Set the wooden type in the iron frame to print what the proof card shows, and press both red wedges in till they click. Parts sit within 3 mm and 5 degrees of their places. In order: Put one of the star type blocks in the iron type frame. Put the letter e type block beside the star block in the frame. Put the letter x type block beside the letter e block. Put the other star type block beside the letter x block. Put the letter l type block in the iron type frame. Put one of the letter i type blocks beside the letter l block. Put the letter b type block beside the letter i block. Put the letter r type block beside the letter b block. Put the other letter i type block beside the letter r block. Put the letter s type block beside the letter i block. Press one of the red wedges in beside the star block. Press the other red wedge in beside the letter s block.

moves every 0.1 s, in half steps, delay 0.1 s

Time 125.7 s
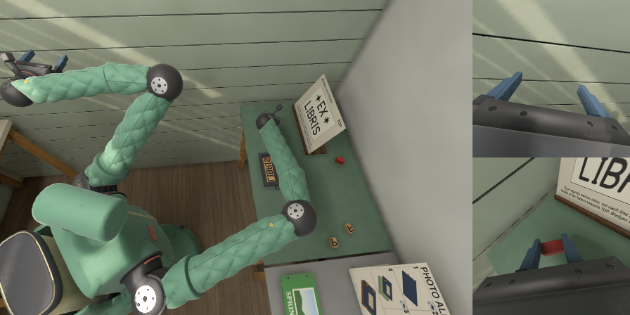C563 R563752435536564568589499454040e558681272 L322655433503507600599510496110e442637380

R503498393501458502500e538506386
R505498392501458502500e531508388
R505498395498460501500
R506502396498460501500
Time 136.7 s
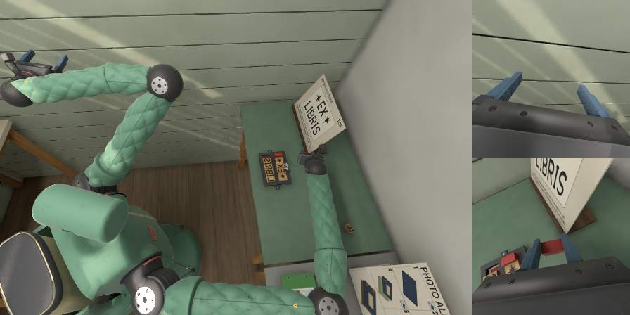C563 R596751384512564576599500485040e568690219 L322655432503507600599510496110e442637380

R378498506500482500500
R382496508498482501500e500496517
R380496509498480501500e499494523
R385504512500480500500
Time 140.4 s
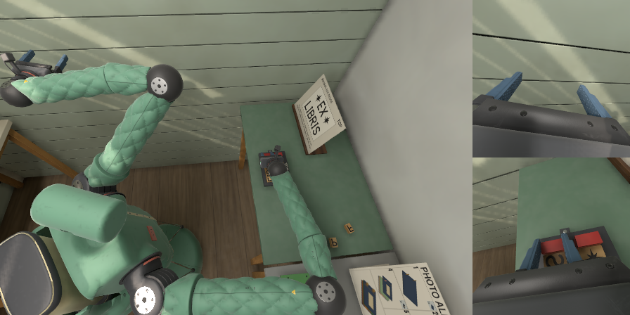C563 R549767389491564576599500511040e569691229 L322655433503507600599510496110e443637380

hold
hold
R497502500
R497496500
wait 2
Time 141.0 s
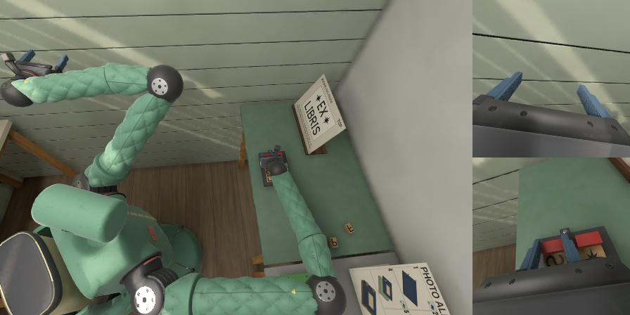C563 R549767389491565576599500511040e568690229 L322655433503507600599510496110e443637380

hold
R497498500
R497500500
hold
R497502500
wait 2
R497502500500500500513
hold
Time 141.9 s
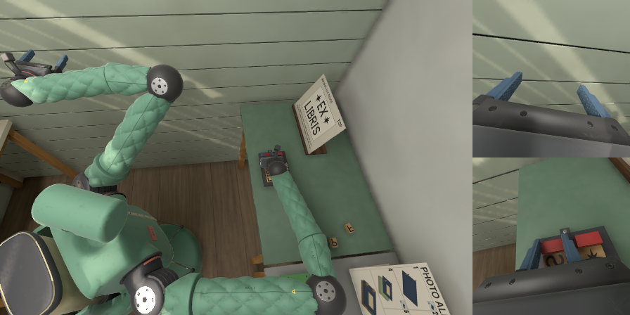C563 R549767389491565576599500511040e568690229 L322655433503507600599510496110e443637380

hold
hold
R496482498
R496454498
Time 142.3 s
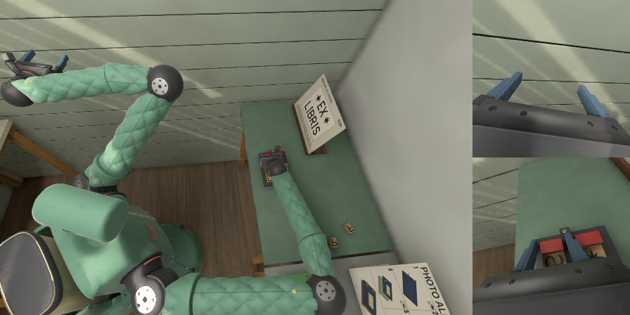C563 R549768389491565576599500511053e569691229 L322655433503507600599510496110e443637380

R496426498e493476498
R496406498
R494400495497500500500
R495396489
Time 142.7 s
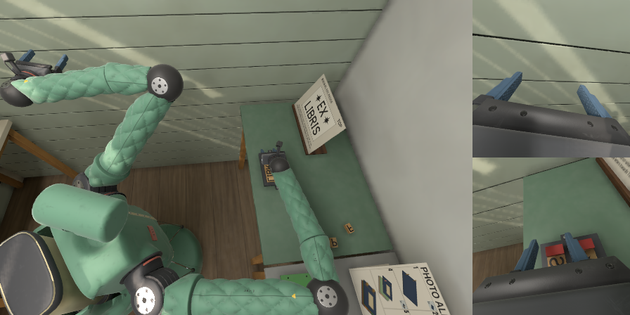C563 R549755389491565576599500511053e567685226 L322655433503507600599510496110e443637380

R491398482e490474480
R489402471499500498500
R486414453496500498500
R479436431494500499500
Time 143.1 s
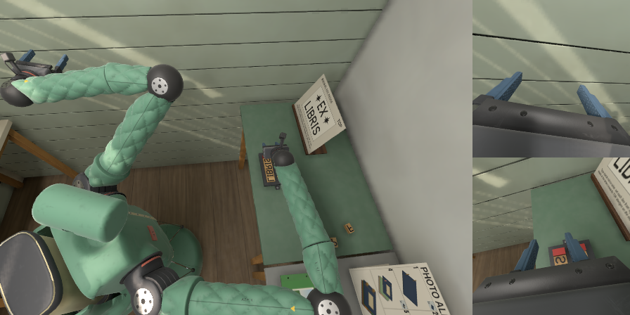C563 R548734385492566575599500511053e564678219 L322655433503507600599510496110e443637380

R475466419493500500500
R475488412493500500500e490502433
R478508427493500500500
R485522456
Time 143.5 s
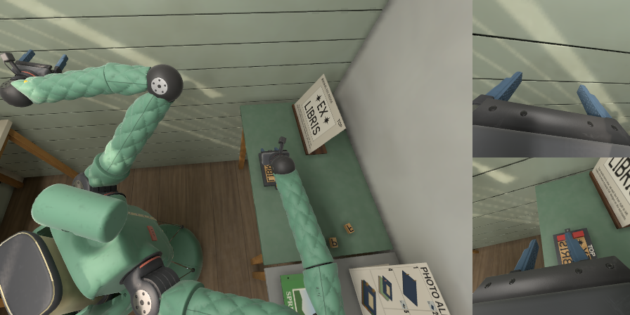C563 R544726369492569572599500511053e562676204 L322655432503507600599510496110e443637380

R491524484
hold
hold
R497498500499500498500
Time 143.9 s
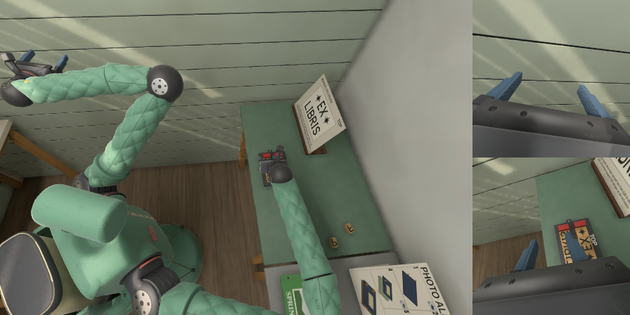C563 R542730363492570570599500511053e561678200 L322655433503507600599510496110e443637380

hold
hold
hold
hold
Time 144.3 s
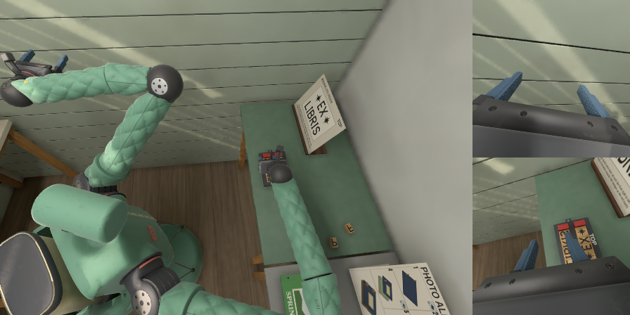C563 R542730363492571570599500511053e561678200 L322655432503507600599510496110e443637380

hold
hold
hold
hold
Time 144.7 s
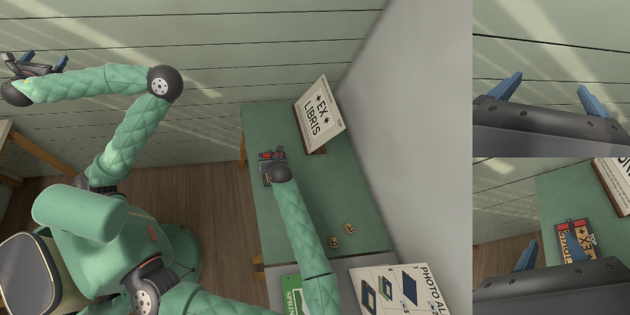C563 R542730363492571570599500511053e561678200 L322655433503507600599510496110e443637380

hold
hold
hold
hold
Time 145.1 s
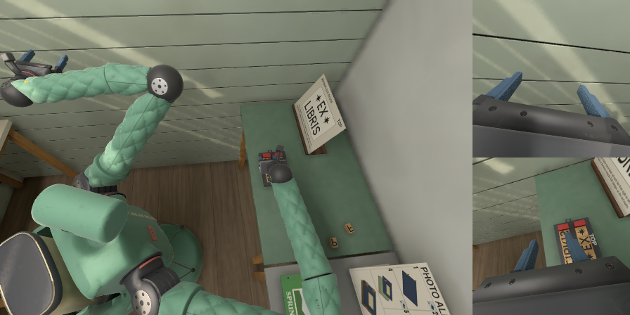C563 R542730363492571570599500511053e561678200 L322655433503507600599510496110e443637380

done
